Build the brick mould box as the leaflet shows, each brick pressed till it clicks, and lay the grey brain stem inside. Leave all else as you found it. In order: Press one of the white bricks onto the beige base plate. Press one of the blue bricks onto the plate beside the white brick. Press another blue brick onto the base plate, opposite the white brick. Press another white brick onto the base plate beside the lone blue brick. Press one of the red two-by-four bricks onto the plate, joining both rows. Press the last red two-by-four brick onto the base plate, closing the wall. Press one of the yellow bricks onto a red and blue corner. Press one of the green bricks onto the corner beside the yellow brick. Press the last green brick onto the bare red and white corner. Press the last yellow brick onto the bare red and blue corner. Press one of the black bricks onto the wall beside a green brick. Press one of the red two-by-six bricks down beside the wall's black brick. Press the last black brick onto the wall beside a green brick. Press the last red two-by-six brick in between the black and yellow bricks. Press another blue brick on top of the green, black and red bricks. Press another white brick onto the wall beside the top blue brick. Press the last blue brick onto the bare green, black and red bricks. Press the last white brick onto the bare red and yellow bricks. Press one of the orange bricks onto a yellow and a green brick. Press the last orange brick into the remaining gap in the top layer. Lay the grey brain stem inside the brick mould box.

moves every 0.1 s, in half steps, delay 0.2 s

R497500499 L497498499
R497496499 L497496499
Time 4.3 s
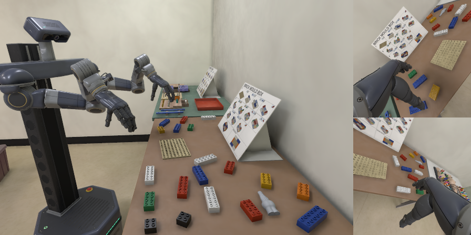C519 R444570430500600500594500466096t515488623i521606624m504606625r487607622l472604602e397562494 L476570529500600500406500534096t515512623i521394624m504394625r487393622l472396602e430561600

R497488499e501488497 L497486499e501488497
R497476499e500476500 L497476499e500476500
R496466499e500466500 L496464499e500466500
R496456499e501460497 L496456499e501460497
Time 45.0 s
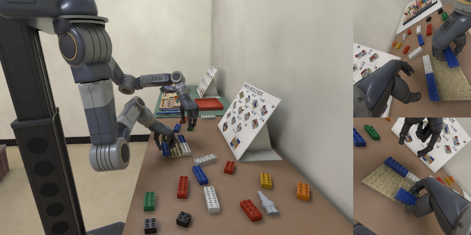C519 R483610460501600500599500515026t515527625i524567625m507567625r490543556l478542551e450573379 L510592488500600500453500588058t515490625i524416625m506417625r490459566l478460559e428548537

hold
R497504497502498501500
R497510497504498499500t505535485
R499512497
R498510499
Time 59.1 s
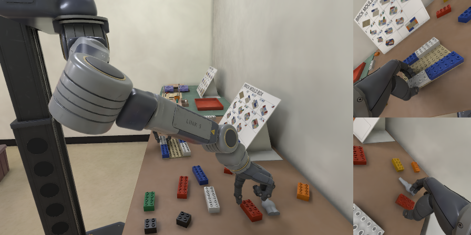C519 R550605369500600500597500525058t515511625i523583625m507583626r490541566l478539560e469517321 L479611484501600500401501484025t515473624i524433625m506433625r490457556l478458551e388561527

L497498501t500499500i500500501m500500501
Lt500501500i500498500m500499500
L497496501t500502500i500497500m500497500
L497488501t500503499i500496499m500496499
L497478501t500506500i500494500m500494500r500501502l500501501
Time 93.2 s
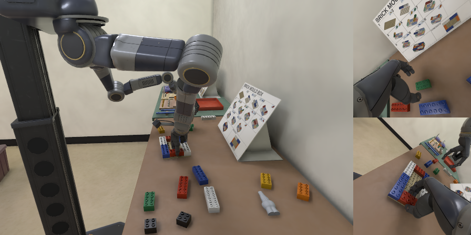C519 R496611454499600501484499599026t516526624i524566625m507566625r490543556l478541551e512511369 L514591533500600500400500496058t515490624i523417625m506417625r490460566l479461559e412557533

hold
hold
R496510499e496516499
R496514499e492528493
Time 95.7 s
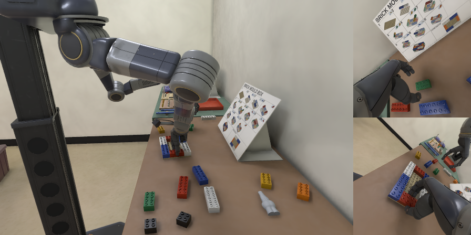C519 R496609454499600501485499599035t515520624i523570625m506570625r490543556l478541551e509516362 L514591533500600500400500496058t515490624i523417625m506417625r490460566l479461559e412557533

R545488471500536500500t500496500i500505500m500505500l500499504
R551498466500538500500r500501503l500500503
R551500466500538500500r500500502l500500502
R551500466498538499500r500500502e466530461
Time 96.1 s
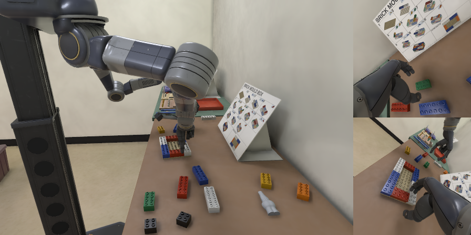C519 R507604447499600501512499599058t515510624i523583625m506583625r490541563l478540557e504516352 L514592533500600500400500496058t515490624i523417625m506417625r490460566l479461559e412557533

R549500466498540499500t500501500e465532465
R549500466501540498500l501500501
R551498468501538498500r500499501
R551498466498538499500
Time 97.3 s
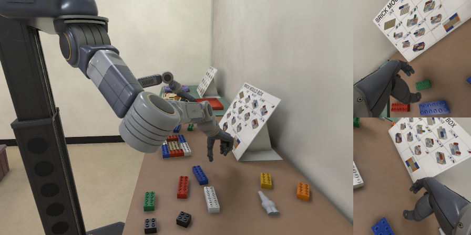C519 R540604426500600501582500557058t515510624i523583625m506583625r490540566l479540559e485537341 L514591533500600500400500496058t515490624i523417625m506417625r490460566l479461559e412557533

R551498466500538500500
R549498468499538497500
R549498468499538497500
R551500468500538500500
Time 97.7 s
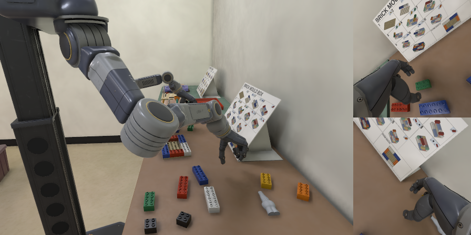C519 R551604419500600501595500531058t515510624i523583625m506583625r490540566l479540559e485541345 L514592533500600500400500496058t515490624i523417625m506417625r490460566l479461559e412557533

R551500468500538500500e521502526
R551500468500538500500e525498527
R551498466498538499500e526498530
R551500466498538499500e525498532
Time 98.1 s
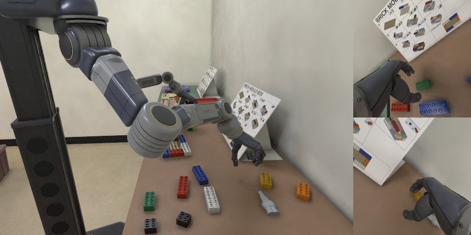C519 R564604411499600501600501498058t515510624i523583625m506583625r490540566l479540559e488542350 L514591533500600500400500496058t515490624i523417625m506417625r490460566l479461559e412557533

R549504468501538498500e527496534
R535506476501528498500
R521506486498518499500
R509504492
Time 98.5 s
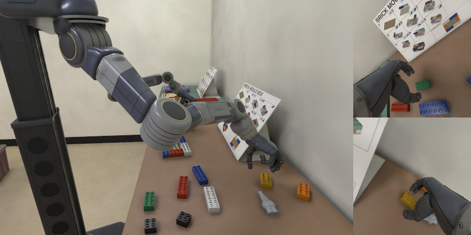C519 R575605405500600501596500472058t515510624i523583625m506583625r490540566l479540559e493541356 L514591533500600500400500496058t515490624i523417625m506417625r490460566l479461559e412557533

hold
R496498499501500498500
hold
R498500499500500500500
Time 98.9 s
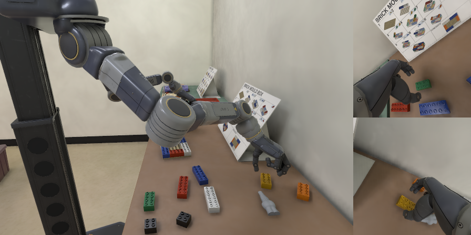C519 R576606404500600500595500468058t515510624i523583625m506583625r490540566l479540559e494541357 L514592533500600500400500496058t515490624i523417625m506417625r490460566l479461559e411557533

hold
hold
R495508496t500505500i500495500m500496500
R492520493
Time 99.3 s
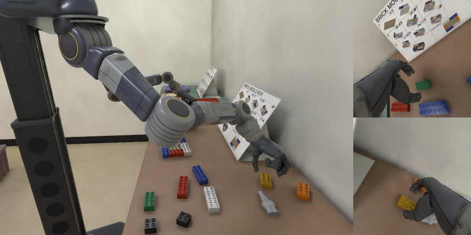C519 R576606404500600500595500468058t515510624i523583625m506583625r490540566l479540559e494541357 L514592533500600500400500496058t515490624i523417625m506417625r490460566l479461559e412557533

R492526491t500505500i500495500m500495500
R496526494t500504500i500495500m500496500
R497522497t500504500i500495500m500496500
R496514499t500504500m500496500
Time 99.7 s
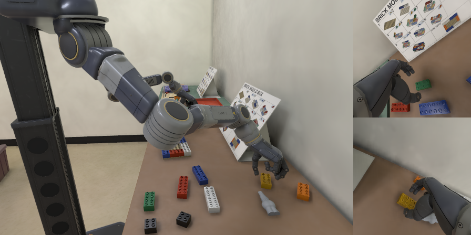C519 R575611402500600500595500468047t515516624i523577625m506578625r490540566l479540559e492544358 L514591533500600500400500496058t515490624i523417625m506417625r490460566l479461559e412557533

Rt500504500i500496500m500496500
R498500499t500504500i500496500m500496500
Rt500504500i500496500m500496500
Rt500504500i500496500m500496500
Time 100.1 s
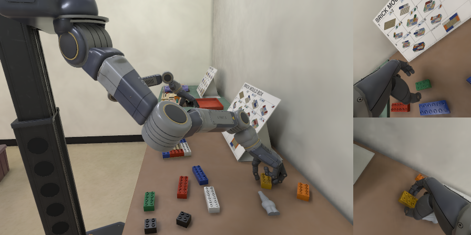C519 R575613402500600500595500468038t515520624i523572625m506573625r490540566l479540559e492544358 L514592533500600500400500496058t515490624i523417625m506417625r490460566l479461559e412557533

Rt500504500i500496500m500496500
Rt500504500i500496500m500496500
Rt500499500i500501500m500496500
Rt500501500i501500500m500501500
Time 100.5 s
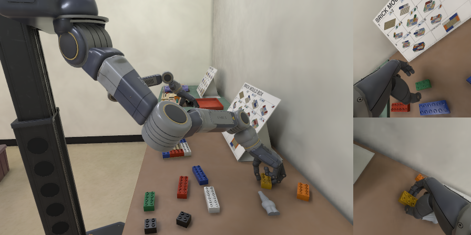C519 R575613402500600500595500468030t515523624i523568625m506569625r490540566l479540559e492544358 L514592533500600500400500496058t515490624i523417625m506417625r490460566l479461559e412557533

Rt501514497i499494499m500495499r500500499l500500499
Rt502528492i499487497m499490496r500500497l500500497
Rt503535486i498482494m499484493
Rt503533487m499484493r500500497
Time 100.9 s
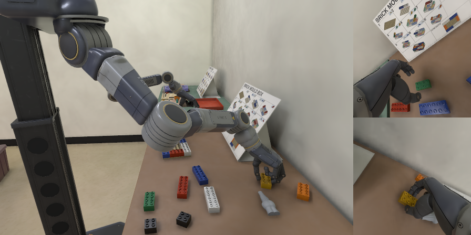C519 R575613402500600500595500468027t515526624i524567625m506568625r490540565l479540558e492544358 L514592533500600500400500496058t515490624i523417625m506417625r490460566l479461559e412557533

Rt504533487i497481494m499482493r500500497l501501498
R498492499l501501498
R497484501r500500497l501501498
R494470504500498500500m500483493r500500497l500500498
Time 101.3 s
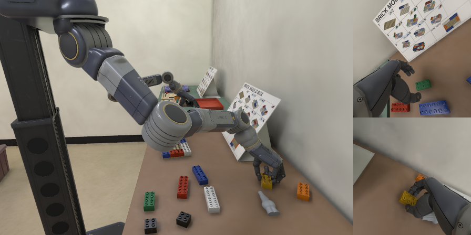C519 R575613402500600500595500468026t515527624i524567625m506567625r490540562l479540555e492544358 L514592533500600500400500496058t515490624i523417625m506417625r490460566l479461559e412557533

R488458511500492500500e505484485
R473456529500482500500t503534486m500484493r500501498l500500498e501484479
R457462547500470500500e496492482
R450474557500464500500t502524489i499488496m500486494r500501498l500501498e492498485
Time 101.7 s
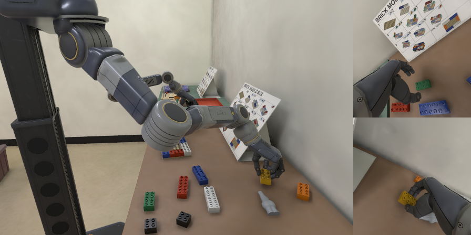C519 R573606404500600500596500473022t516528624i523565625m506566625r490540559l479540553e492542355 L514592533500600500400500496058t515490624i523417625m506417625r490460566l479461559e412557533

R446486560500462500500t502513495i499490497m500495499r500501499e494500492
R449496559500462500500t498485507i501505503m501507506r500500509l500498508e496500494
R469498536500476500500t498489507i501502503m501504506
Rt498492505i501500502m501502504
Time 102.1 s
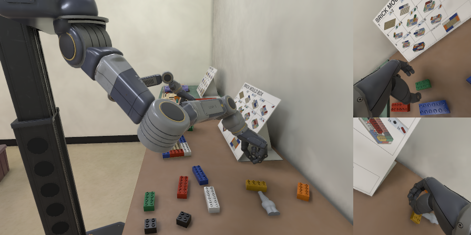C519 R561602418501600500600499503000t517547619i523556624m506553621r490541559l478541553e490542352 L514591533500600500400500496058t515490624i523417625m506417625r490460566l479461559e412557533

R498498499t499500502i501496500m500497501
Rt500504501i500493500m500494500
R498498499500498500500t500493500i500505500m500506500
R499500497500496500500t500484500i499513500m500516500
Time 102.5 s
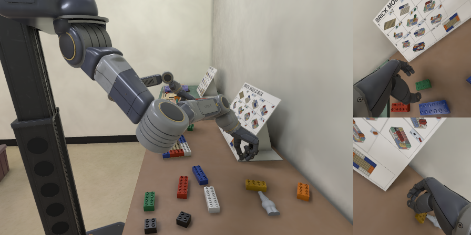C519 R560602420500600500600500506001t515539624i524556626m507555625r490541566l478539560e490542352 L514592533500600500400500496058t515490624i523417625m506417625r490460566l479461559e412557533

R498500493500492500500t500476500i501523500m500523500
R500500487500484500500t500476500i500523500m500523500
R501500485500476500500i500517500m500516500
R501502479500470500500
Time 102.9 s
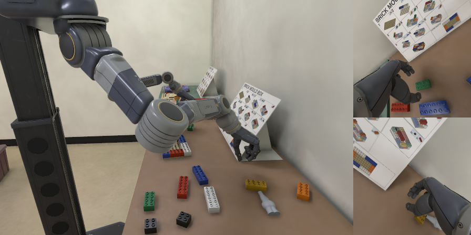C519 R560602419500600500599500512034t515522625i524571626m507571626r490541566l478539560e489541350 L514592533500600500400500496058t515490624i523417625m506417625r490460566l479461559e412557533

R499502477500464500500
R500502475500462500500e500462468
R500504475500462500500
R501504473500462500500
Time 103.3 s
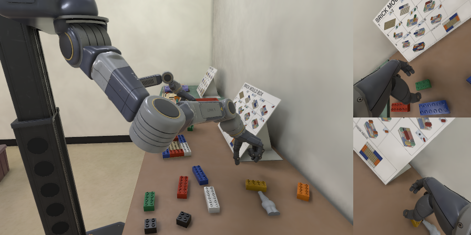C519 R561603414500600500592500539058t515510625i524583626m507583626r490541566l478539560e488535343 L514591533500600500400500496058t515490624i523417625m506417625r490460566l479461559e412557533

R500502475500462500500
R501502473500462500500
R500502475500460500500
R502502475500460500500
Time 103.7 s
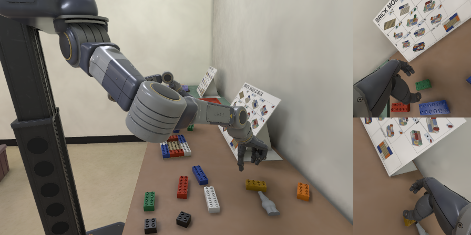C519 R561603409500600500580500560059t515510625i524583626m507584626r490541566l478539560e489527339 L514592533500600500400500496058t515490624i523417625m506417625r490460566l479461559e412557533

R502502475500462500500
R499502477500460500500
R499502477500460500500
R499504478500462500500
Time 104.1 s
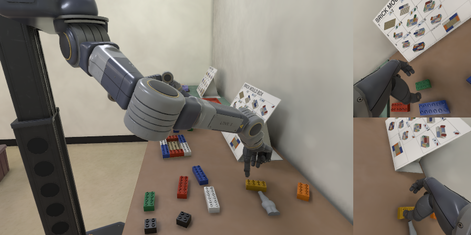C519 R562604403500600500559500581059t515510625i524583626m507584626r490541566l478539560e487530339 L514592533500600500400500496058t515490624i523417625m506417625r490460566l479461559e412557533

R499504478500464500500
R500502481500468500500
R501502485500476500500
R499502491500484500500
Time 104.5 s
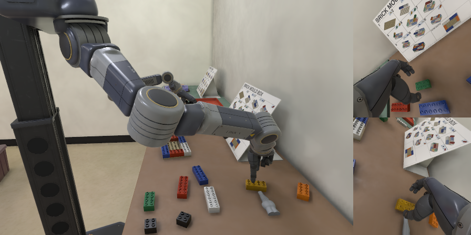C519 R562605398500600500535500594059t515510625i524583626m507584626r490541566l478539560e489533343 L514592533500600500400500496058t515490624i523417625m506417625r490460566l479461559e412557533

R498502493498490499500
hold
hold
hold
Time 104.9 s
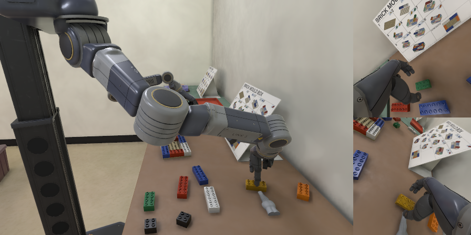C519 R563606396500600500524500597059t515510625i524583626m507584626r490541566l478539560e490533344 L514592533500600500400500496058t515490624i523417625m506417625r490460566l479461559e412557533

R498510499t500505500i500497500m500495500
R500522500
R500526500t500505500m500495500e508508515
R500526500t500504500i500495500m500494500e508506513
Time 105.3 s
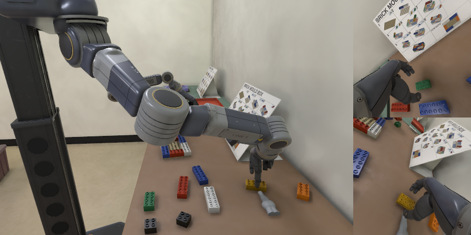C519 R563609396500600500524500597053t515513625i524581626m507580626r490541566l478539560e491534345 L514591533500600500400500496058t515490624i523417625m506417625r490460566l479461559e412557533

R497520501t500504500m500494500
R496514501t500504500i500494500m500494500
Rt500504500i500493500m500494500
R498500499t500504500i500493500m500494500
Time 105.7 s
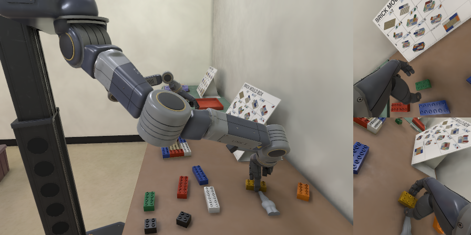C519 R563613396500600500524500597042t515518625i524576626m507573626r490541566l478539560e491536347 L514592533500600500400500496058t515490624i523417625m506417625r490460566l479461559e412557533

Rt500505500i500493500m500494500
Rt500505500i500493500m500494500
Rt500505500i500492500m500494500
Rt500500499i500492499m500499499
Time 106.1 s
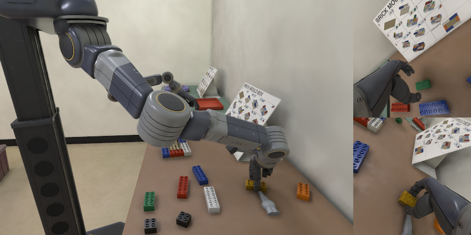C519 R563614396500600500524500597030t515522625i524567626m507566626r490541566l478539560e491536347 L514591533500600500400500496058t515490624i523417625m506417625r490460566l479461559e412557533

Rt501509498i500495498m499496498r500500499
Rt502524493i499491496m499491495r500500497l501501498
Rt504537488i498486495m499485494
Rt504537486i497483494m499484493r500500497l501500497
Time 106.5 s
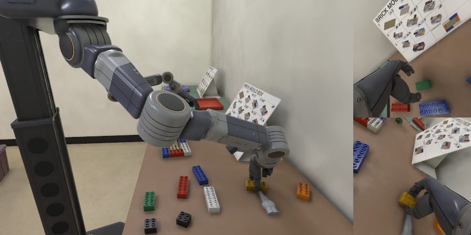C519 R563614396500600500524500597027t515523624i524565625m506565625r490541565l479539559e491536347 L514592533500600500400500496058t515490624i523417625m506417625r490460566l479461559e412557533

Rr500500497l500500497
Ri497482493
Ri497481493m500483492r500500497l500500498
R497490501r500500497l501501498
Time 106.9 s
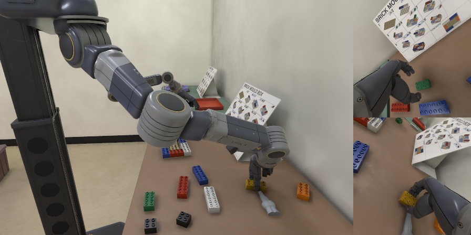C519 R563614396500600500524500597026t515525624i524565626m506565625r491541561l479540556e491536347 L514592533500600500400500496058t515490624i523417625m506417625r490460566l479461559e412557533

R497480503
R491468510m499483493r499501497l500501498
R482458522500498500500
R470458541500494500500l500500498
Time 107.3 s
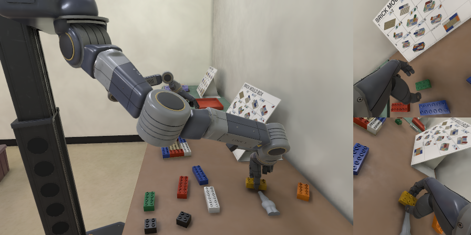C519 R562609398500600500524500597026t515525624i523565625m507565625r490541558l479541553e491535346 L514592533500600500400500496058t515490624i523417625m506417625r490460566l479461559e412557533

R457466560502492501500e500482487
R448478573500492500500r500501499l500501498e504488495
R446486581500492500500e507496504
R441492588502490501500e511500512
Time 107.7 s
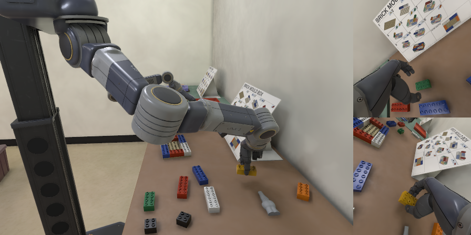C519 R553602411500600500518500598026t515525624i523565626m507565625r490542557l478541551e490531342 L514591533500600500400500496058t515490624i523417625m506417625r490460566l479461559e412557533

R438496591502490501500r500501499e515500518
R436498592500490500500e520500523
R436498592500488500500e524500529
R436498592500488500500e528500537
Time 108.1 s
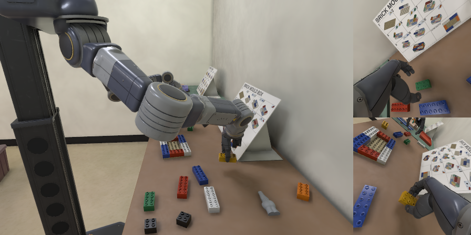C519 R541602429500600500512500599026t515525624i523565626m507565625r490543556l478542551e493531346 L514592533500600500400500496058t515490624i523417625m506417625r490460566l479461559e412557533

R436498592500490500500e530500544
R436498592502490501500e532500551
R434500590502488501500e532500557
R436498591500488500500
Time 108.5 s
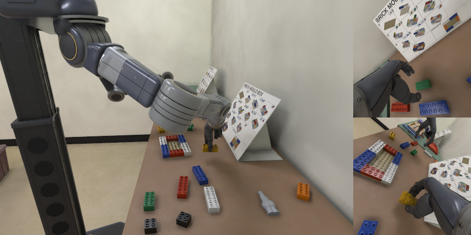C519 R527602449500600500503500600026t515525624i523565626m507565625r490543556l478542551e499531355 L514592533500600500400500496058t515490624i523417625m506417625r490460566l479461559e412557533

R436498592501490498500
R436498592501490498500e525504576
R436498591502490501500e522502581
R438498591502490501500e516502585
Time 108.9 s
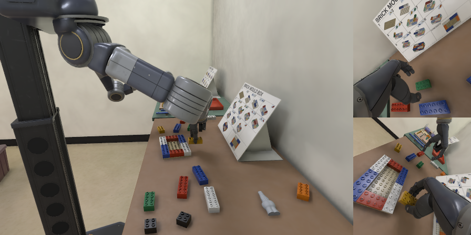C519 R514602470500600500495500600026t515525624i523565626m507565625r490543556l478542551e506531370 L514592533500600500400500496058t515490624i523417625m506417625r490460566l479461559e412557533

R439500589500490500500e511504588
R444504580501490498500e504506583
R452506568503492499500e496508570
R470510541502496501500
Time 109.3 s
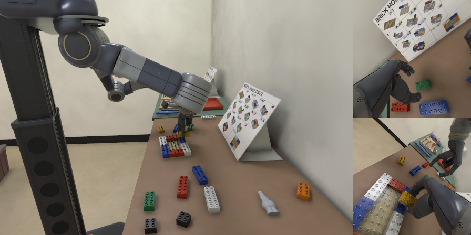C519 R500603491500600500486500599026t515525624i523565625m507565625r490543556l478542551e508532389 L514592533500600500400500496058t515490624i523417625m506417625r490460566l479461559e412557533

R485512514500498500500
R496508501
hold
hold
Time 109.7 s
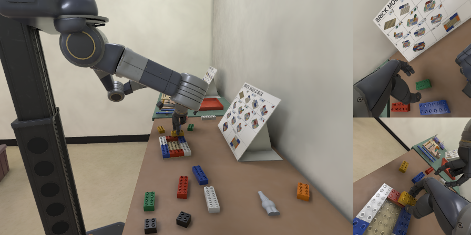C519 R497605495500600499485501599026t515525624i523565625m507565625r490543556l478542551e507533395 L514592533500600500400500496058t515490624i523417625m506417625r490460566l479461559e412557533

R499498497
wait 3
R499498496
hold
hold
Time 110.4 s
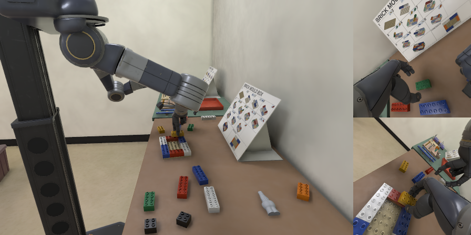C519 R497605495500600500485500599026t515525624i523565625m507565625r490543556l478542551e507533395 L514592533500600500400500496058t515490624i523417625m506417625r490460566l479461559e412557533

hold
R499500497504498499500
R499502497507498498500
R498504499
R496508499
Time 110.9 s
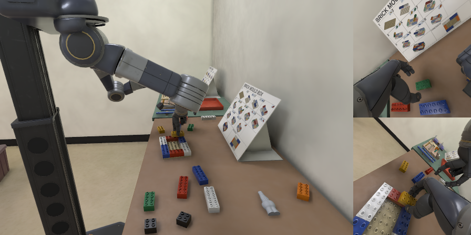C519 R497605495501600503484497599026t515525624i523565625m507565625r490543556l478542551e507534393 L514592533500600500400500496058t515490624i523417625m506417625r490460566l479461559e412557533

hold
hold
R497502497500500500500
R497498497
hold
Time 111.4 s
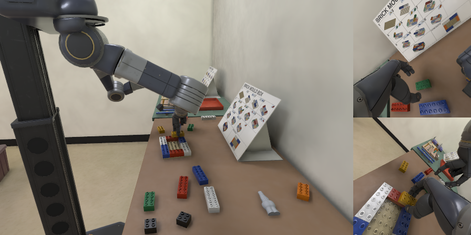C519 R497606495501600503484497599026t515525624i523565625m507565625r490543556l478542551e507534393 L514592533500600500400500496058t515490624i523417625m506417625r490460566l479461559e412557533

hold
hold
R497502497
R499504497
R499506497i498482494m498482492
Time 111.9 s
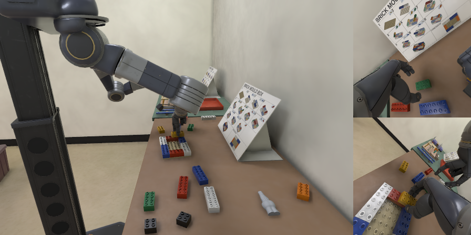C519 R497606495501600503484497599026t515525624i523565625m507565625r490543556l478542551e507535393 L514592533500600500400500496058t515490624i523417625m506417625r490460566l479461559e412557533

hold
hold
hold
R499510497
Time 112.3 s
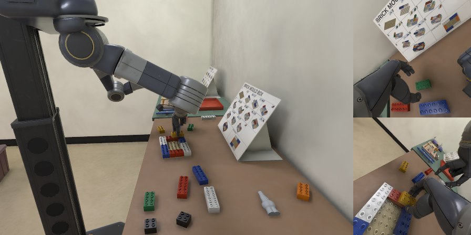C519 R497606495501600503484497599025t515525624i523565625m505565625r490543556l478542551e506535393 L514592533500600500400500496058t515490624i523417625m506417625r490460566l479461559e412557533

R499516497
R499524497
R499528497
R499526497
R499530496
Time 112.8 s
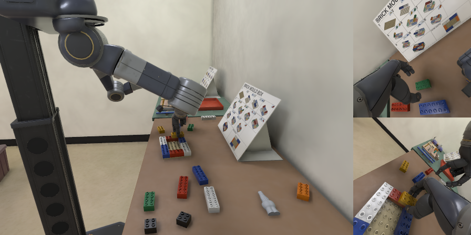C519 R497607495501600504484496599025t515524624i523564625m505564625r490543556l478542551e506536393 L514591533500600500400500496058t515490624i523417625m506417625r490460566l479461559e412557533

hold
R499528496
R499520496
R499512496
R499506496e502498501
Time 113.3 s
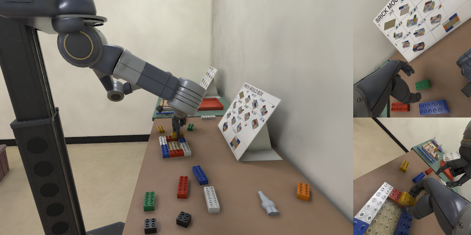C519 R497607495501600504484496599025t515524624i523564625m505564624r490543556l478542551e506536394 L514591533500600500400500496058t515490624i523417625m506417625r490460566l479461559e412557533

R499502496e503496499
R499502496e500498500
hold
hold
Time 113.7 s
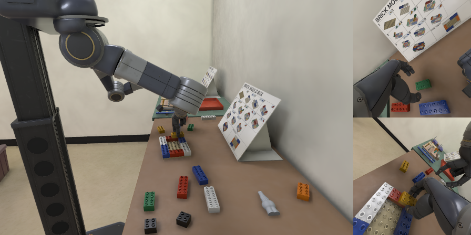C519 R497607495501600503484497599026t515524624i523564625m505564625r490543556l478542551e506535393 L514592533500600500400500496058t515490624i523417625m506417625r490460566l479461559e412557533

R499502496500500500500
hold
hold
R501500498t503527492i499486496m500487495
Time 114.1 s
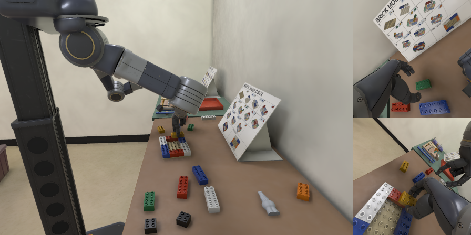C519 R497607495501600503484497599026t515524624i523564625m505564625r490543556l478542551e506535393 L514592533500600500400500496058t515490624i523417625m506417625r490460566l479461559e412557533

R501498498t501510498i500495499m500496499
Rt500499500i500501500m500501500
R499496497t500498500i499502500m500502500
R499490497t500497500i499503500m500503500
R499482496t500497500i500504500m500504500
R504470489500504500500t500491500i500512500m500512500r500500503l500498504
